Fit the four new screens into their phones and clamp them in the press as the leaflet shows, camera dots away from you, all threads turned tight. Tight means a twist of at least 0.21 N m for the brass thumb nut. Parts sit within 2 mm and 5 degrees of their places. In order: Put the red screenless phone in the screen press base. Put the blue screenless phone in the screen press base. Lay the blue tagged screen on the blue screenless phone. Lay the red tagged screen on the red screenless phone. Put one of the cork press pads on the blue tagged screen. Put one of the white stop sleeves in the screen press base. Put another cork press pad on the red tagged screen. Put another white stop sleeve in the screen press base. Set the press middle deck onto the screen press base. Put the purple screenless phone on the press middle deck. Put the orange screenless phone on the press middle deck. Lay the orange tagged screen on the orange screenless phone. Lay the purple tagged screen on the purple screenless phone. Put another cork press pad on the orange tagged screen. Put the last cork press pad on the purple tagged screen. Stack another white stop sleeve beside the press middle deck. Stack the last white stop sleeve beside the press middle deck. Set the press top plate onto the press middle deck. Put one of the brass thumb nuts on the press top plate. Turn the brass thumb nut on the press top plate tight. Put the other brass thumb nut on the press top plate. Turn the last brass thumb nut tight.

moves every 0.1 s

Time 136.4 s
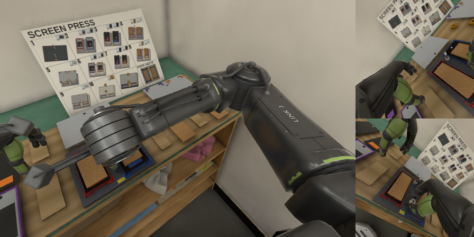C546 R459599306501600500440500580007t515535624i523557625m506556626r490543556l478542551e537559330 L416591304500600500532500405070t515496624i524411625m507411625r490459566l478461560e369546227 E481546

R501519499
R501518499t501510497m500496498
R502514499t501508498i499496498e502504500
R501507499t500503499i500498499m500499499e499501499
Rt500499500i500501500m500501500
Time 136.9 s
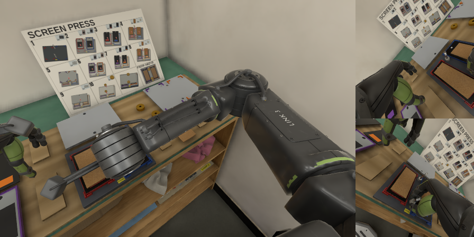C546 R459607306501600500440500580008t514535624i523557625m506557626r490543556l478542551e538563329 L416591304500600500532500405070t515496624i524411625m507411625r490459566l478461560e369546227 E481546

Rt500496500i500503500m500503500
Rt500495500i500505500m500505500
Rt501493500i500508500m500510499r500498504l500498504
Rt501497500i500506500m500507499l500499503
Ri500503500m500503500r500498506l501498505
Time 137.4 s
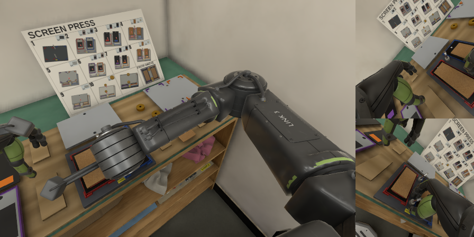C546 R459607306501600500440500580023t515528624i523565625m506566625r490541559l478541554e537564329 L416592304500600500532500405070t515496624i524411625m507411625r490459566l478461560e369546227 E481546

R502499500l500500503
Rr500500504l500500503
Rt500500501r500500502l500500502
Rr500500502
Rr500500502
Rl501500501
hold
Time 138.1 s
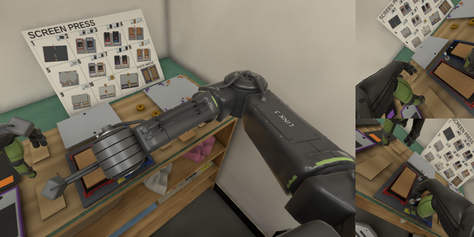C546 R459607306501600500440500580023t515528625i523566625m506566625r490541566l479540559e538564329 L416592304500600500532500405070t515496624i524411625m507411625r490459566l478461560e369546227 E481546

R501497500
R501488499l500499501
R501478499
R501467499
R503463502500501500500t500494500i500505500m501505500
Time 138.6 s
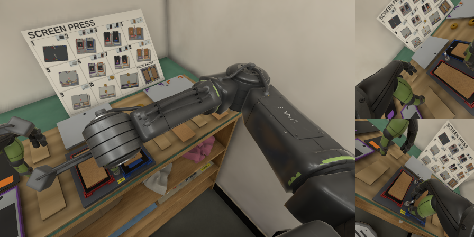C546 R459597306500600501440500580024t515528625i523566625m506566625r490541566l479539560e537559330 L416592304500600500532500405070t515496624i524411625m507411625r490459566l478461560e369546227 E481546

R511471516500504500500t500482500i500517500m501517500
R520484531498508500500t500482500i500517500m500517500
R528493542497511500500e537496503
R531498546497512499500 L503499501
R531499547497512499500 L507499507501502500500
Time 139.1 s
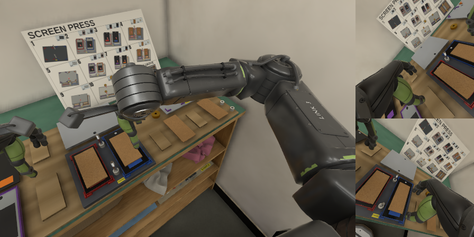C546 R471591325501600496455504589060t515509625i523584625m506584625r490541566l479539560e552555331 L417592305500600500532500405070t515496624i524411625m507411625r490459566l478461560e369546227 E481546

R530499547497512499500 L513499516501505500500
R531499548497512500500 L522499527502509500500
R531499548497512500500 L529499535503512500500
R531499548497513499500 L533498540503513500500
R531499547498512499500e519497496 L534498541503513500500e516497541
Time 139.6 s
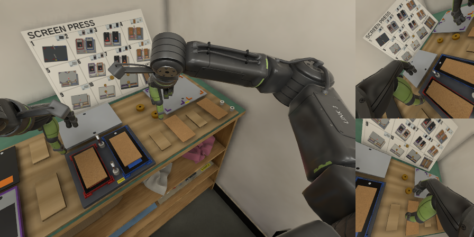C546 R487591351500599489476511597061t515509625i523584625m506584625r490541566l479539560e567557329 L430591322501600503513503401070t515496624i524411625m507411625r490459566l478461560e373546243 E481546

R531499547498512500500e516496495 L534499541504513499500e518497538
R531498547498512500500 L534499541504513499500
R530498547497512499500 L534499541504514500500
R530498547497512499500 L534499541504514500500
R530499547498512499500 L533499542504513499500
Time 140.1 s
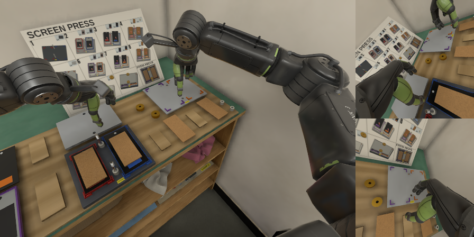C546 R503590376498599483498517599061t515509625i523584625m506584625r490541566l479539560e573555327 L448591345503600508487509401070t515496624i524411625m507411625r490459566l478461560e385546264 E481546

R530499546498513499500 L533499542504513499500
R529498546498513499500 L533498542504513499500e530503530
R528499545498512499500 L532498541504513499500
R524502538498510499500 L532498542505514500500
R518506529499508500500 L532499542504514499500
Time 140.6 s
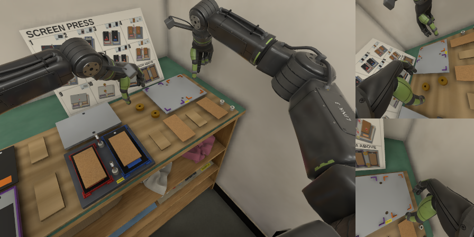C546 R518590399495597478519523595061t515509625i523584625m506584625r490541566l479539560e566553329 L467591368507599513463515408070t515496624i524411625m507411625r490459566l478461560e402548280 E481546

R510515518500505500500e489502503 L532499541504513499500
R504522508e495506501 L530499539504512499500
R500521502 L525502533504511500500
R500516499 L518509524504508500500
R499509498 L510517513503505499500
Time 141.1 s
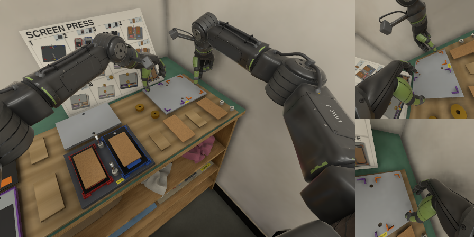C546 R520601403494597478522523595061t515509625i523584625m506584625r490541566l479539560e563556329 L480594386511598516446519418070t515496624i524411625m507411625r490459566l478461560e425555291 E481546

R498503498 L503522505
R498500498 L500521501
L500516499
L499509499
L499504499
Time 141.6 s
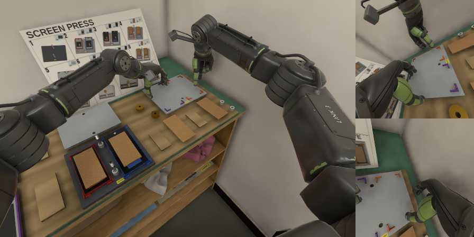C546 R520602403494598479522522595061t515509625i523584625m506584625r490541566l479539560e564557329 L481603388512598517445520419070t515496624i524411625m507411625r490459566l478461560e429561292 E481546

hold
hold
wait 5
R498499498 L499498497
L499498496
R498498498
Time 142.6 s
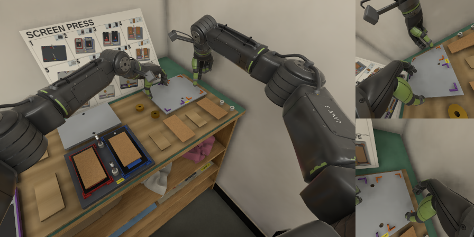C546 R519602403494597479522522595061t515509625i523584625m506584625r490541566l479539560e563557329 L481603387512598517445520419070t515496624i524411625m507411625r490459566l478461560e428561292 E481546

R499498498
hold
L500499498
R499504499 L499504498500499500500
R498509499 L498509497
R498511499500499499500 L498511497
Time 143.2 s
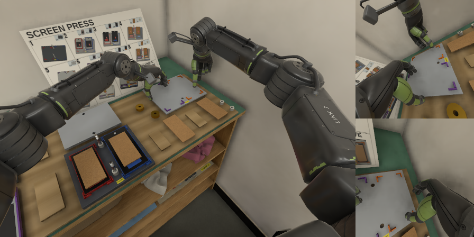C546 R519604403494597478522522595061t515509625i523584625m506584625r490541566l479539560e563558329 L481605387511598517446520418070t515496624i524411625m507411625r490459566l478461560e427562292 E481546

R499509499 L499510498
R499508499 L499508498
R499507498 L500506498
R497504496 L502503500
R495500495 L504501502
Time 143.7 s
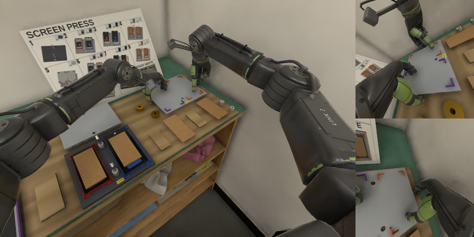C546 R518609403495598478522522595061t515509625i523584625m506584625r490541566l479539560e563561329 L481610387511598517446520418071t515497624i524411625m507411625r490459566l478461560e428565292 E481546

R494498495 L506500503
R493499494 L506500503
R493499495 L506500502t501495501
R494499496i502495501 L504500501t502492501
Lt503490501
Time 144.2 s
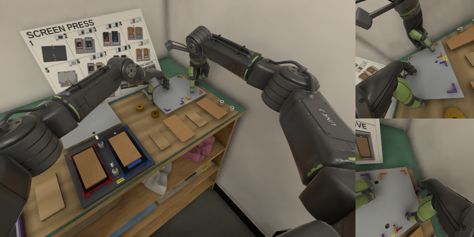C546 R516609402495598479523522595063t515509625i522590625m506584625r490541566l479539560e562561329 L483610389511598516446519418077t512503624i524411625m507411625r490459566l478461560e433565293 E481546

Ri502492501 Lt504487501
R495499497i502490500 Lt504486501
Ri502490500 L503500500t505485501
Ri503489500 Lt505484501
Ri503488500 Lt505482501
Ri502487500 Lt505481500
Ri502486500 Lt505480500
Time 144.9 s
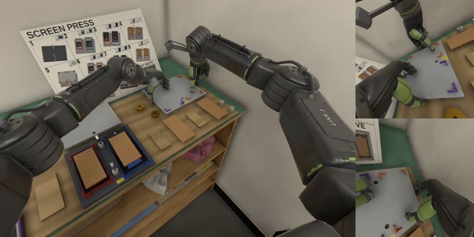C546 R517609402496598479524521595063t515509625i523589625m506584625r490541566l479539560e563561329 L482610389510598516446519418076t514502624i524411625m507411625r490459566l478461560e433564293 E481546

Lt506479500
Ri502485500 Lt506478500
Ri502484499
R494495496 L505495500t505477499
R493490496i501484499 L505490500t505476499
R492482496i501483499 L505482500t506476499e501490502
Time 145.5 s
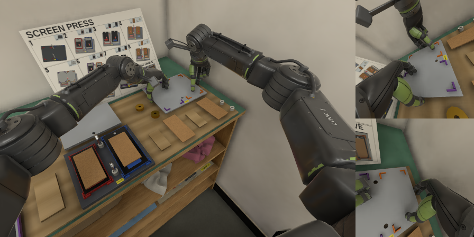C546 R517607402496598479524522595062t515509625i524587625m506584625r490541566l479539560e563560328 L482609388510598516446519418072t513498624i524411625m507411625r490459566l478461560e433564292 E481546

R492476495 L506474499t507477499
R492470494i501482499 L506468498t507477499
R492467494 L507465498
R492468489500498502500i501481499 L506465494t508476499
R492472481500499502500i501480498e507488499 L507469488501502499500
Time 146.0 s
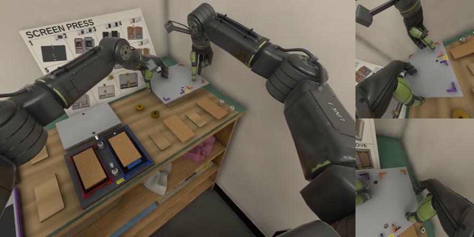C546 R518593400495598479525521594062t515509625i524587625m506584625r490541566l479539560e563554329 L482595387510598516445519418072t513498624i524411625m507411625r490459566l478461560e430556292 E481546

R494481470499501501500e517492496 L507479479501504499500
R495490463499501501500i501479498 L508489472500505498500t509475499
R494497466499501501500 L507494475500504498500
R493498475499500502500i501479498 L507495483500503498500t509474499
R492497485 L507495491
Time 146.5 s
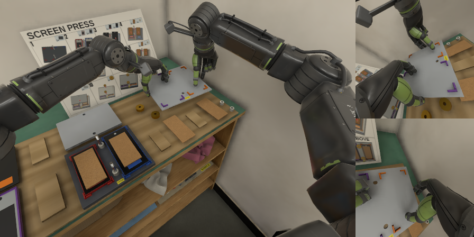C546 R519591387494598479532521592062t515509625i524586625m506584625r490541566l479539560e573554327 L482592377511598515440519422072t514498624i524411625m507411625r490459566l478461560e418555289 E481546

R492497492 Lt509473499
Ri501479498 Lt509472499
L507495499
Ri501478498 Lt509472499
hold
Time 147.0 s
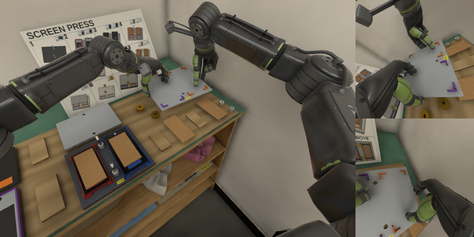C546 R519591387494598479532522592061t515509625i524585625m506584625r490541566l479539560e573554327 L482593376511598515440518422072t514498624i524411625m507411625r490459566l478461560e418555289 E481546

Lt510472498
Ri500478497 B499502504
B496508517
B491517535
Ri501478497 B486525551
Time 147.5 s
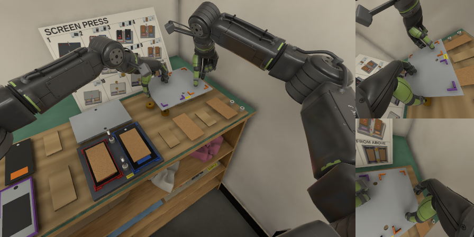C546 R519591386493597478532522592061t515509625i523585625m506584625r490541566l479539560e572554325 L482593376511598514439518422071t515497624i524411625m507411625r490459566l478461560e416555287 E481546

B484530561
B483531564
Ri502478497 B483530562
Lt508472498 B485526553
B490519539
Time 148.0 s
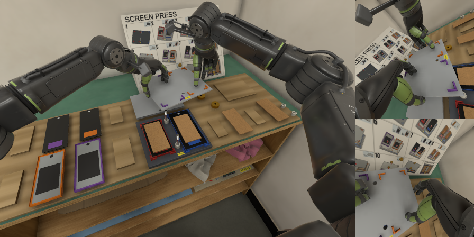C546 R520590387494598479532522592061t515509625i524584625m506584625r490541566l479539560e577554327 L482592376511598515440519422071t515498624i524411625m507411625r490459566l478461560e420555291 E481546

Ri501478497 B495510522
Ri501478497
Lt509473498
hold
hold
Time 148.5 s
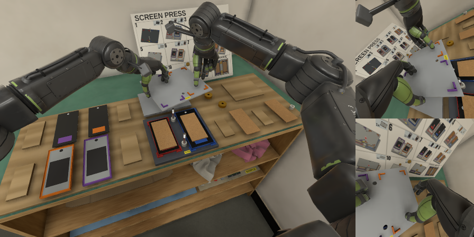C546 R519591387494598479532522592061t515509625i524584625m506584625r490541566l479539560e573554326 L482593376511598514440518422072t515498624i524411625m507411625r490459566l478461560e417555288 E481546

hold
hold
hold
Lt508473499
hold
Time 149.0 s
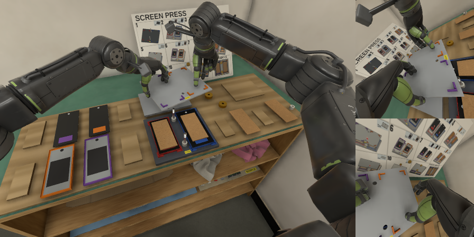C546 R519591387494598479532522592061t515509625i524584625m506584625r490541566l479539560e573554327 L482593376511598515440518422072t515498624i524411625m507411625r490459566l478461560e418555289 E481546

hold
hold
R492497486500498501500 L508495492501501498500
R493497477500499501500 L508495484501503499500
R494497466500501502500i500478498 L508494475501504499500
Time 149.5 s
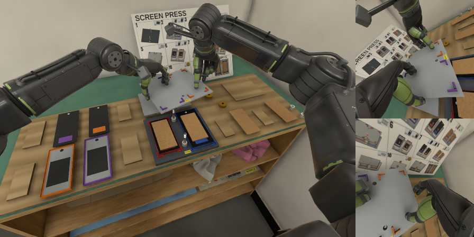C546 R520591382494598479534521591061t515509625i524584625m506584625r490541566l479539560e575554326 L483593372511598515437518424073t514499624i524411625m507411625r490459566l478461560e415555288 E481546

R495497457500502502500 L509494469501505498500
R496498450500503502500 L509495463501506498500t509471498
R496497447499504502500i500479497e515496494 L510495460500507498500
R496498446499504501500 L510495459500508498500
R496498448499504501500e513478493 L510495460500508498500e484498490
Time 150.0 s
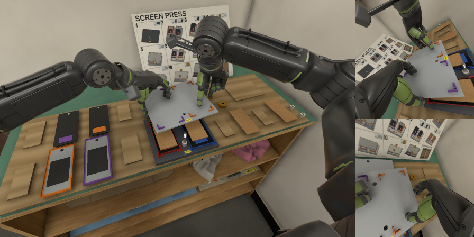C546 R522591357492598482546520587061t515509625i523584626m506584625r490541566l479539560e585555322 L484593352513598513428519433073t514499624i524411625m507411625r490459566l478461560e403556282 E481546

R495499452499503502500e511472493 L509495464500507498500t509470498
R496497459499502502500i501479497e507476494 L509494469500505498500
R495498469499501502500e502486497 L509495477500504498500
R494498479e499492499 L508496485
R493498487e498495500 L507496492500501498500
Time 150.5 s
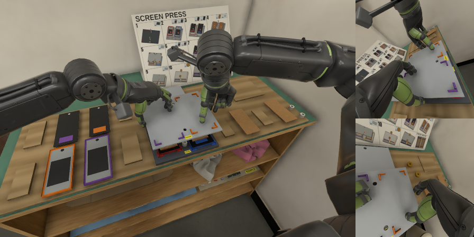C546 R523591343490598482552520583061t515509625i523584626m506584625r490541566l479539560e590545319 L485593340514598512423519438073t514499624i524411625m507411625r490459566l478461560e397555277 E481546

hold
hold
hold
Ri501479497
Ri501479496
